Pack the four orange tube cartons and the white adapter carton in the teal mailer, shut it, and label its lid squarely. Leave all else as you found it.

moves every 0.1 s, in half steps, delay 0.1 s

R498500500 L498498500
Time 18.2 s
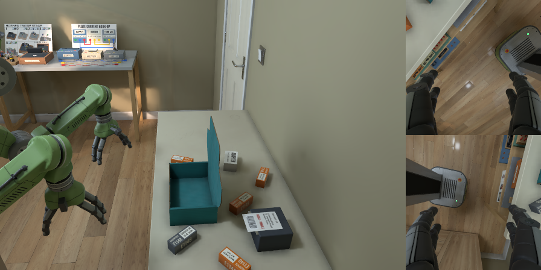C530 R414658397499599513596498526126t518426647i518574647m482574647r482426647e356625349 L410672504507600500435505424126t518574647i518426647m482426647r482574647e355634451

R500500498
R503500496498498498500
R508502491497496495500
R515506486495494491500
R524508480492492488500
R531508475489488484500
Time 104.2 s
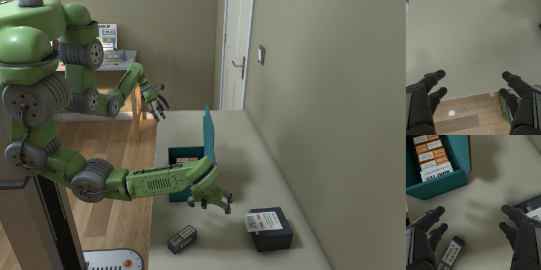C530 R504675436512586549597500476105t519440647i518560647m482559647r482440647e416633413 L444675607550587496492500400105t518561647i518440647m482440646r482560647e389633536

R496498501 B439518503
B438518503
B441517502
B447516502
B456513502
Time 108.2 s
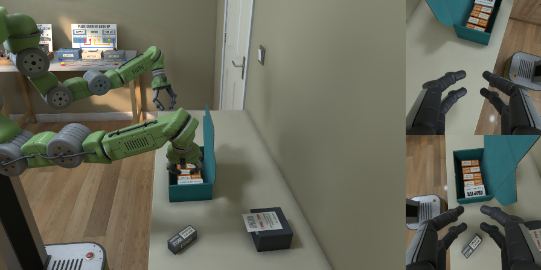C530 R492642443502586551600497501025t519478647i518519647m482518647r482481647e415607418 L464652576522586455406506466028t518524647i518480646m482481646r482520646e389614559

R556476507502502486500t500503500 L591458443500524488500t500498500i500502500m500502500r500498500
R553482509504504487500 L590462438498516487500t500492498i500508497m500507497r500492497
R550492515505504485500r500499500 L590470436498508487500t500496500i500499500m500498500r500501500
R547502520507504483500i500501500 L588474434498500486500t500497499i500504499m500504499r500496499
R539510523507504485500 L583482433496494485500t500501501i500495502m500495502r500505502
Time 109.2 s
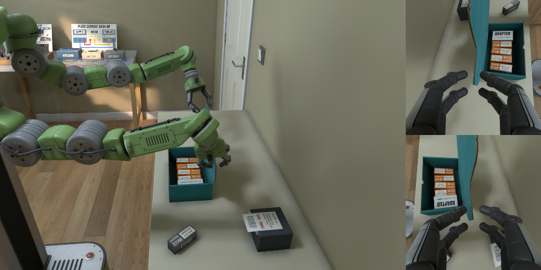C530 R514644453520580556598479496022t519481647i518519647m482519647r482481647e424607420 L503644547532580450406521475022t518519646i518482647m482482646r482518647e412605550

R496500499 L496500499
hold
R496502499
R495508505 L497508495
R496516511 L496518489
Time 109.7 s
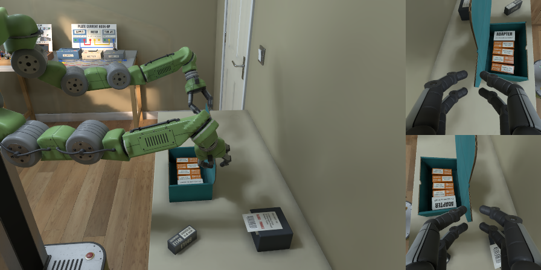C530 R514645453521580557597478495022t519481647i518519647m482519647r482481647e424608421 L504645546532580450406522474022t518519646i518481647m482482646r482518647e412606550

R495520515 L496522485
R495520515 L496520485498500498500
R495520515 L497518483
R496520513 L497520483
R496520513 L499518484
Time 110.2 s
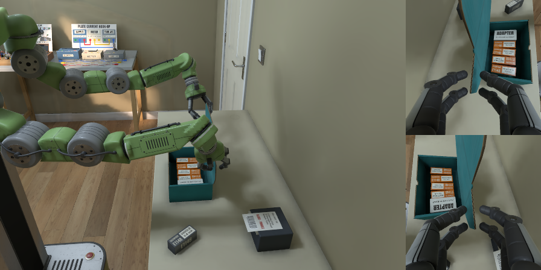C530 R513650457521580556597478495022t519481647i518519647m482519647r482481647e423611423 L504650543533579449406522474022t518519646i518481647m482482646r482518647e411611548

R496520511 L498520486
R497512508500500500500 L497510491
L497502495
hold
hold
hold
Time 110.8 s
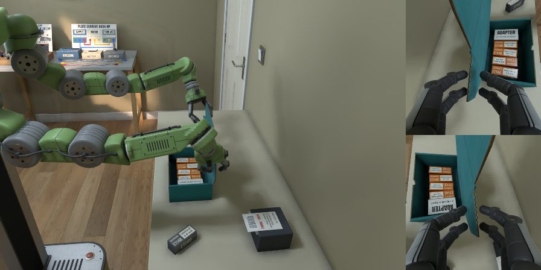C530 R513653459521580556597478495022t519481647i518519647m482519647r482481647e423613423 L504653541533580449406522474022t518519646i518481647m482482646r482518647e411613547

L496498499
hold
L494498501
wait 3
Rt500503500i500497500m500496500r500503500 Lt500498500i500503500m500502500r500497500
Rt500505500i500494500m500494500r500505500 L496498497t500496500i500505500m500504500r500495500
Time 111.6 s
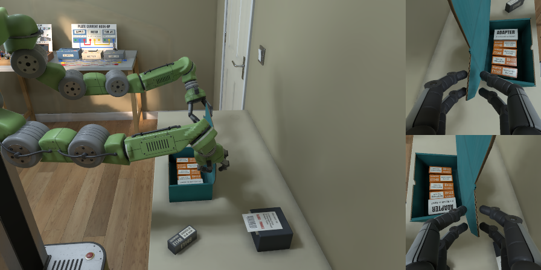C530 R513653459521580556597478495021t519482647i518519647m482518647r482482647e423613423 L504653541533580449406522474021t518518646i518482647m482482646r482518647e410613547

Rt500505500r500505500 Lt500496500i500505500m500504500r500495500
Rt500505500i500494500m500494500r500505500 Lt500496500i500505500m500504500r500495500
Rt500505500i500494500m500494500r500505500 Lt500496500i500505500m500504500r500495500
Rt500505500i500494500m500494500r500505500 Lt500496500i500505500m500504500r500495500
Rt500505500i500494500m500494500r500505500 Lt500496500i500505500m500505500r500495500
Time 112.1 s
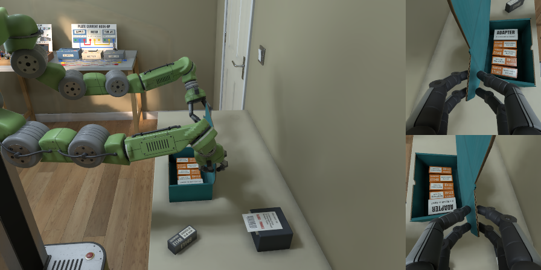C530 R513653459521580556597478495004t519490647i518510647m482509647r482489647e423613423 L504653541533580449406522474007t518512646i518489647m482488646r482510647e410613547

Rt500503500i500494500m500495500r500505500 Lt500496500i500501500m500505500r500495500
Rt500502499i500498499m500498499r500501499 Lt500496500m500505500r500495500
Rt500505497i500494496m500493496r500506497 Lt500496500m500501500r500499499
Rt500506497i500492496m500492496r500507497 Lt500499500i500503499m500502499r500497499
Rr500507497 Lt500497498i500509496m500508496r500492496
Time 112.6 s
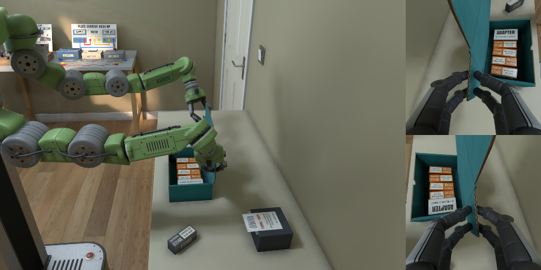C530 R513653459521580556597478495000t519491647i518507647m482507647r482491647e423613423 L504653541533580449406522474002t518507647i518489647m482490647r482508647e410613547

Ri500493497
Li500508497
hold
R496498499500502500500 L496498499500498500500
R492498499499508504500 L492498499499492504500
R486496500501516508500 L486498498498484510500
R480496501502530511500e481538507 L481498495498472512500e499500496
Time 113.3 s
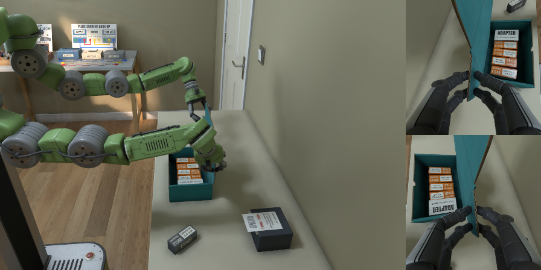C530 R512653459521581555598481490000t519491647i518507647m482507647r482492646e422614424 L503653541533580451407519468000t518507646i518492646m482491646r482507647e409614546

R475498502502542511500e487532504 L477498492496460510500e469542480
R473498505504548511500e461542514 L473498489494452509500i500505498
R472498507506550511500e459540513 L472498485492450509500
R472498509509550508500i500495498m500491496r500503499e459542513 L474500483491452507500m500508497r500495498
R474500512509548506500 L477500482489452504500
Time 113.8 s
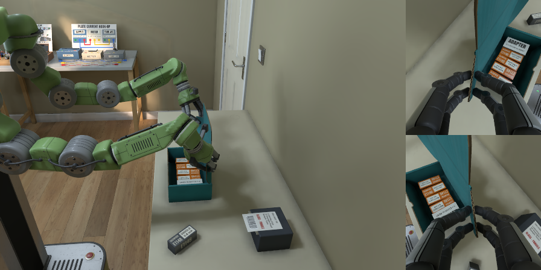C530 R507653460535581547586491450000t518491647i518506646m482508647r482493646e411625427 L497653539544581462426509433000t518508646i518492646m482490647r482505646e399625540

R473504516511548504500 L477504480487452502500
R473502518514548502500 L477504478486452500500
R473504518516548501500 L478506476484452497500
R474506520517548497500 L478508474483452493500
R472510520520546491500 L476512474482454487500
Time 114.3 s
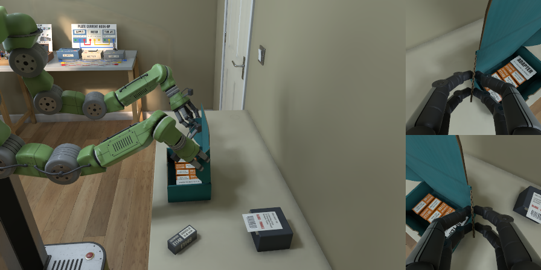C530 R500654463552577537557500418000t518491647i518507647m482508647r482493646e397635430 L492654534559576475462499407000t518508646i518492646m482490646r482505646e385636533

R468516521523546486500 L474516471481454482500
R468518519523542482500 L474518473479458478500
R471520517524536478500 L476522476480464474500
R473524514525524474500 L477524480483476471500
R474528510523512471500 L476528484485488469500t500495498i500504499r500496499
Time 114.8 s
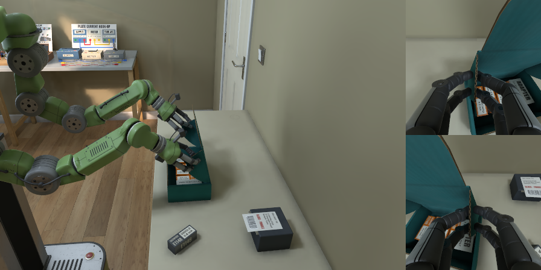C530 R493658467575559530527513405000t519492647i518507647m482507646r482492646e377647430 L486657529580559487494487401000t518508646i518492646m482491646r482506646e365649526

R473532503518502469500 L475532490488498465500
R475534502516494468500i500493497m500493498r500506498 L477534494490506464500
R478536500512488466500 L478536496494512464500
R478538498510486465500 L480538497496514463500
R480540497508484465500 L480540499498514463500i500505498m500506498r500493497
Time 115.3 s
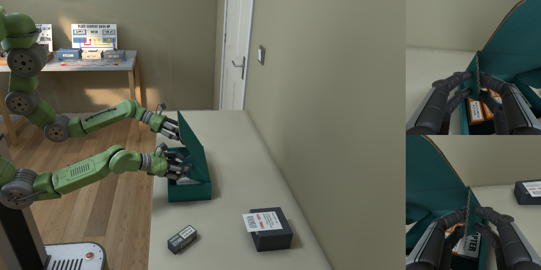C530 R487664467586531540537517409000t519492647i518507647m482506646r482491647e359657425 L480664527593531479484482403000t518508646i518492646m482492646r482507647e348658523

R484540497508484465500 L484540501500514465500
R489534496507486471500m500495498 L489534502499516471500
R494526497504486478500 L493526503500514478500
R498514498502490488500i500494498r500508496 L498514502500510486500
R500506500501496494500
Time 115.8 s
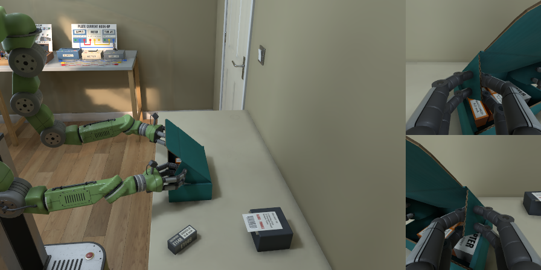C530 R484670467585510551550513414000t519491647i518507646m482507646r482491647e354663424 L477670527594509468470487406000t518509647i518492646m482491646r482507647e345662523

hold
Li500503499
Lt500496498m500505499r500495498
L498500500500500500500t500499500i500501500m500502500r500498500
L494500501t500501500i500499500m500499500r500501500
L488500500t500501500m500499500r500501500
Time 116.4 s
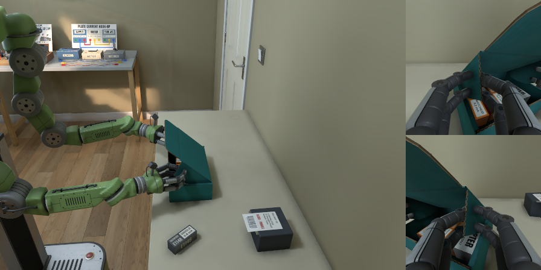C530 R484670467585509551550512414000t519491647i518507646m482507646r482491647e354663424 L477670527594509468469488406003t518510647i518491646m482490647r482508648e344662523

L482498501t500502499i500498499m500498499r500502499
L471494501t500502500i500498500m500499500r500503500
L463492502t500505500i500494500m500496499r500507500
L459494503t500510500i500489500m500489499r500513499
L462494510t500515500i500484501m500484500r500516500
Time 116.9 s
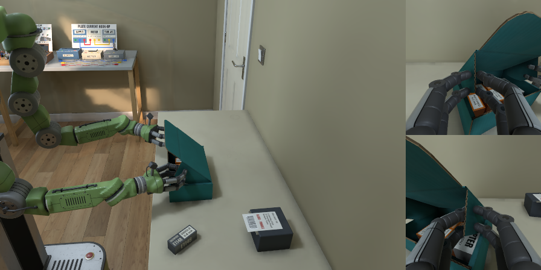C530 R484670467585509551550512414000t519491647i518507646m482507646r482491647e355663424 L469670528594509468469488406015t518516647i518485646m482484646r482515647e338662521

L468494523t500517500i500482501m500482501r500518500
L475494538t500517500i500481501m500482501r500518500
L481498550t500517500i500481500m500482500r500518499
L490498557498500502500t500517500i500481500m500482500r500519500
L505490568492504511500t500518500i500481500m500481500r500519500
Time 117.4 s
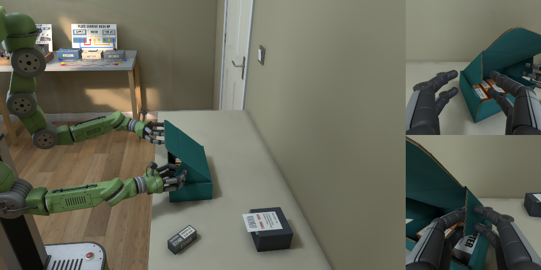C530 R484670467585509551550512414000t519491647i518507646m482507646r482491647e355663424 L463669538594509468469487406070t518543647i518458647m482457647r482542647e337662520

L519480576488508522500t500518500i500481500m500481500r500519500
L543472568484506534500t500517499i500482499m500482499r500518499
L564468554483502540500t500515500i500482499m500482499r500518499
L584466533487494542500t500512500i500487499r500513499
R498500500 L595468514492486545500
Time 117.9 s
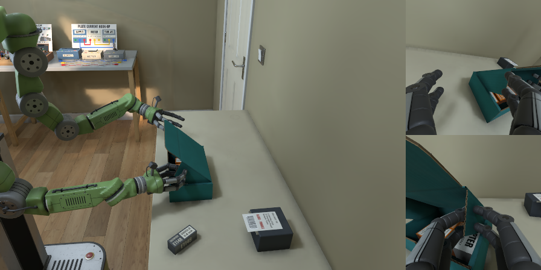C530 R484670467585509551550512414000t519491647i518507646m482507646r482491647e355663424 L476663553587530462473466410125t518570647i518429647m482428646r482570646e359657534

L597470490498482546500t500503500m500499500
L597472468504480545500e602448509
L591480441511480544500e603448491
L585488419515484541500
L573500403518490536500
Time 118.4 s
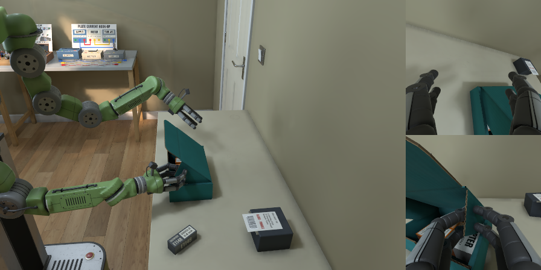C530 R484670467585509551550512414000t519491647i518507646m482507646r482491647e354663424 L499659547575561475500463407126t518573647i518427646m482427646r482573646e380646538

L563510395517496529500
Rt500507497i500496499 L553522389516502523500
L545528390517506517500
L537538391516510513500
L532544396512510510500
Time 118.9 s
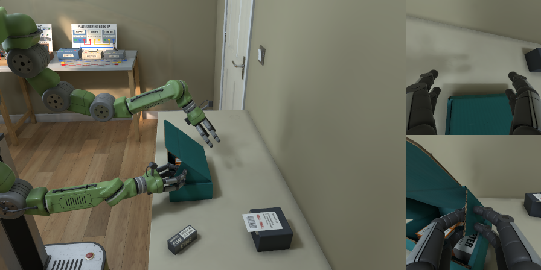C530 R484670467585509551550512414000t519491647i518507647m482507646r482491647e354663424 L515665518558581487507480402126t518573647i518427646m482427646r482573646e403630523

L522550417509510508500
L512552441506508503500
L498554467504504501500
L488550488
L484542497
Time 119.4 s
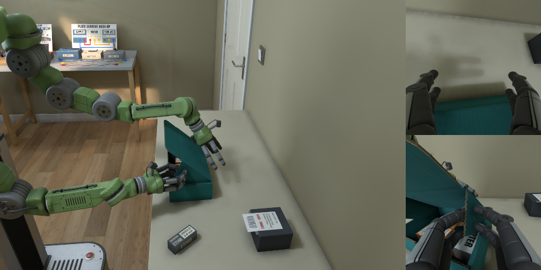C530 R484670467585509551550512414000t519490647i518507647m482507646r482491647e354663424 L518679504554584489503485401126t518573647i518427646m482427646r482573646e407628517

L486530498
L490518498
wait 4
Lr500501501
L498502502
Lr500500501
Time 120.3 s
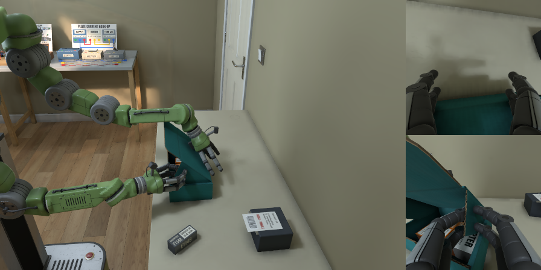C530 R484671467585509552550512414000t519490647i518507647m482507646r482491647e354663424 L516683504554583489503485401126t518573647i518427646m482427646r482574646e405630517

hold
hold
R498500502500498500500t500504498i500498499m500497499r500504498 Lr500498501
R496500499500496500500t500501500i500499500m500499500r500501500 Lm500500501r500497501
R490498498t500499500i500501500m500501500r500499500
R483496495t500498500i500502500m500501500r500498500 Lr500497500
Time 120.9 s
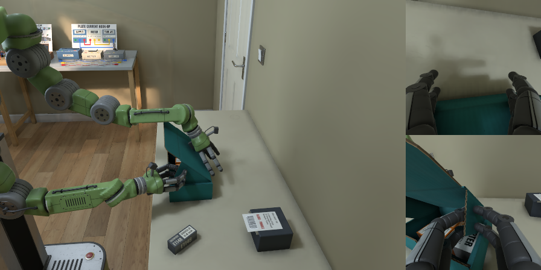C530 R484671466584509553552512415003t519489648i518508647m482509647r482491647e354663424 L517683504554584489503485401126t518573647i518427646m482426647r482573647e405630517

R473494493t500498500i500502500m500502500r500497500
R463492492t500497500i500503500m500502500r500497500 Lm500501500
R461492489t500494499i500508500m500506499r500493500
R464492484t500496499r500495500 Lm500501500
R473492471 Lr500501500
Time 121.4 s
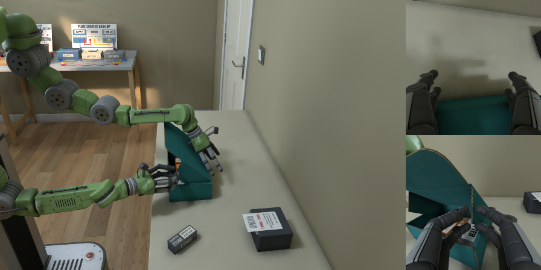C530 R475669463584509553552512415015t519483647i518514647m482515646r482485647e346663423 L516683504554584489503485401126t518573647i518427646m482427647r482571647e405630517

R482496462
R493498472 Lm500500499
hold
Lm500499499r500501500
R498498502
R496496499t500503500i500497500m500498500r500503500
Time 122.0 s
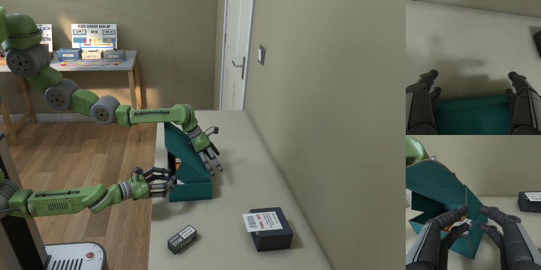C530 R473669458584509553552512415018t519483647i518517647m482517646r482483647e343663423 L517683504554583489503485401126t518573647i518427646m482428647r482573647e405630517

R490482488488496498500t500505500i500495500m500496500r500506500 Lm500498500
R483468481476490496500t500505500i500495500m500496500
R474458483470488495500t500505500i500495500m500496500r500506500
R469454493468488497500t500505500i500495500m500496500r500506500
R467450504468488497500t500505500i500494500m500496500r500506500
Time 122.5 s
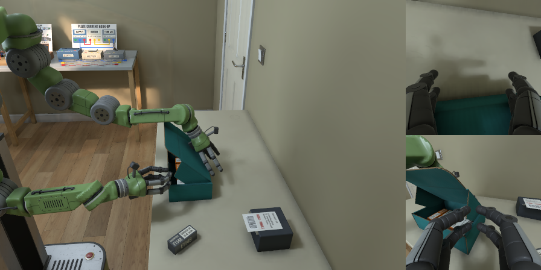C530 R469663455581516556557497418005t519490647i518511647m482513646r482490647e342661424 L517683504554583489502485401126t518573647i518427646m482426646r482573647e405630517

R467448515468488495500t500505500i500494500m500495500r500505500 Lm500501500
R467448527468488495500t500504500m500495500 Lr500499500
R468448535470488495500m500495500
R473448542470488495500t500503499i500495498m500498499r500504498
R477450549470488495500t500505498i500492497m500495498r500506497
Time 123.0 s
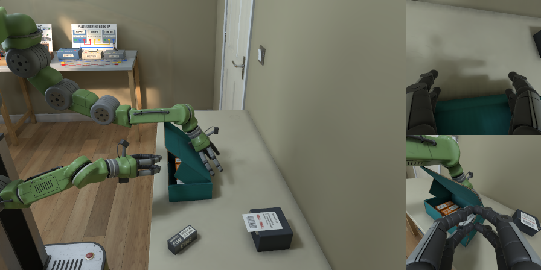C530 R461650461576529558565472429000t519494647i518507648m482508647r482494648e341659423 L516683504554584489502485401126t518573647i518427646m482427647r482572647e405630517

R487452555470488495500
R493458556472490495500m500495498r500506498
R500462557474490496500i500493497 Lr500501500
R504466558476490496500 Lr500501499
R511470555478490496500t500504498i500494497m500496498r500505498
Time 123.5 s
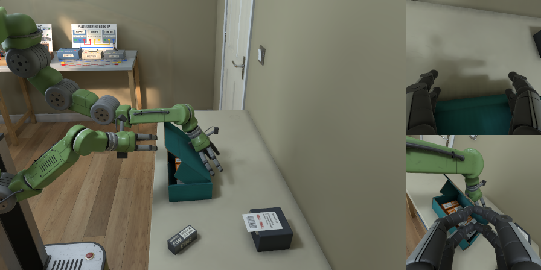C530 R459640473573539556569454444000t519494647i518506648m482508647r482495647e350657423 L516683504554583489503485401126t518573647i518427646m482427647r482573647e405630517

R514476547480492499500
R509486528e542496517 Le502496500
R502494511496498499500t500504498m500495498r500505497 Lr500501500
hold
hold
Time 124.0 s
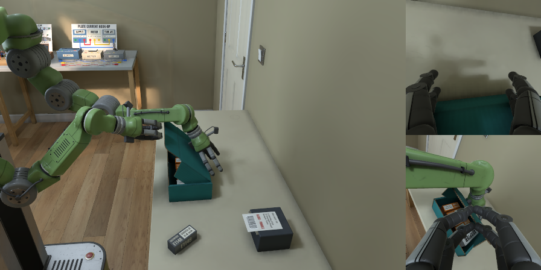C530 R462635483570546554570446454000t519494647i518506647m482508647r482496647e361655427 L517683504554583489502485401126t518573647i518427646m482427647r482574646e405630517

hold
Rt500503498 Lr500499501
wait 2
R498500502i500495497
Rm500496498
Rt500503498
Ri500495498
R504500501 Lr500499500
R514502502r500504498 L496498501
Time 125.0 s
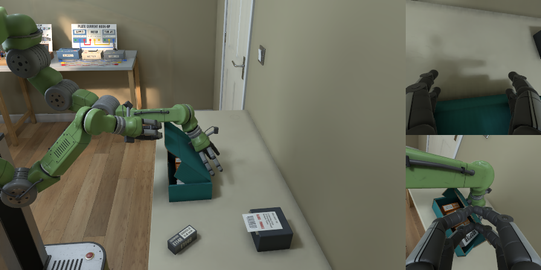C530 R462636483570545555570446454000t519494646i518506646m482508646r482495646e361655427 L516683504554583489502485401126t518573647i518427646m482427647r482573647e405630517

R518504503 L493498503r500499500
R516506503
R510508502 L495500503500498500500
R506508501r500506498
R502512500r500506498 L496500501
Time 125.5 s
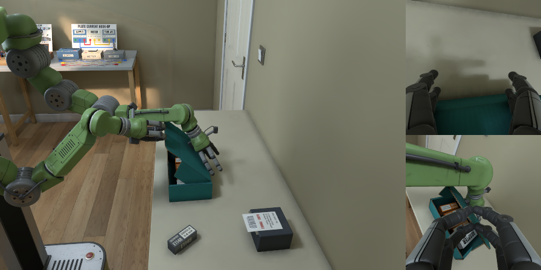C530 R465637484570546555571446454000t519494646i518506647m482508646r482495646e363655428 L516683505554583489503485401126t518573647i518427646m482427647r482572647e405630517

R496516501 L496500501500500498500
R490522500t500502499 Lm500499500
R486528500i500496498r500505498 L496500501501500496500r500501500
R486530500 L496500501501500494500
R488532500500502498500 L496498499501500494500
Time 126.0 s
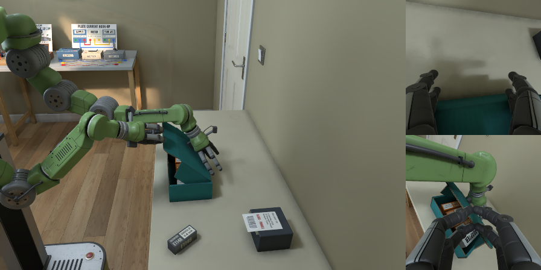C530 R462641483571545555570446454000t519493646i518506646m482509646r482496646e359656426 L516683505556582489503485401126t518573647i518427646m482427647r482573647e404632517

R492534501500504498500 L496500499501500494500
R496538501500504498500 L496500499501500494500
R500542502500502498500 L496502499501500494500
R504548503 L496502499501500494500
R508550503 L494504499501502494500r500503498
